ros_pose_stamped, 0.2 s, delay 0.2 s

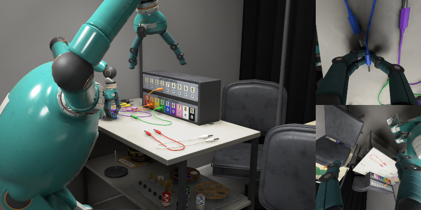R 280 -402 392, 25 25 -94, -83 55 -7, 126, tips 0 -75 146, 12 74 147, -12 74 147. L 296 415 21, 4 -5 -100, 84 54 1, 7, tips 0 11 145, 12 -13 146, -12 -12 146. Base. Camera -17 -1315 490, 30 92 -23, 95 -31 0
right_pose: {position: {x: 0.2800, y: -0.4024, z: 0.3923}, orientation: {x: -0.469, y: 0.865, z: 0.050, w: 0.169}}
right_gripper: {position: 0.1261}
right_thumb: {thumb_x: 0.0000, thumb_y: -0.0749, thumb_z: 0.1456}
right_index: {index_x: 0.0115, index_y: 0.0736, index_z: 0.1467}
right_middle: {middle_x: -0.0115, middle_y: 0.0736, middle_z: 0.1467}
left_pose: {position: {x: 0.2964, y: 0.4148, z: 0.0213}, orientation: {x: 0.478, y: 0.878, z: -0.012, w: 0.028}}
left_gripper: {position: 0.0067}
left_thumb: {thumb_x: 0.0000, thumb_y: 0.0115, thumb_z: 0.1448}
left_index: {index_x: 0.0115, index_y: -0.0128, index_z: 0.1460}
left_middle: {middle_x: -0.0115, middle_y: -0.0120, middle_z: 0.1465}
base: {forward: 0.0000, left: 0.0000, turn_left: 0.000}

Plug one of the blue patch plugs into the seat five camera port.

right_pose: {position: {x: 0.2800, y: -0.4023, z: 0.3923}, orientation: {x: -0.469, y: 0.865, z: 0.050, w: 0.169}}
left_pose: {position: {x: 0.3162, y: 0.3633, z: 0.0223}, orientation: {x: 0.478, y: 0.878, z: -0.011, w: 0.033}}
left_gripper: {position: 0.0000}
left_thumb: {thumb_x: 0.0000, thumb_y: -0.0089, thumb_z: 0.1345}
left_index: {index_x: 0.0115, index_y: 0.0033, index_z: 0.1391}
left_middle: {middle_x: -0.0115, middle_y: 0.0059, middle_z: 0.1385}
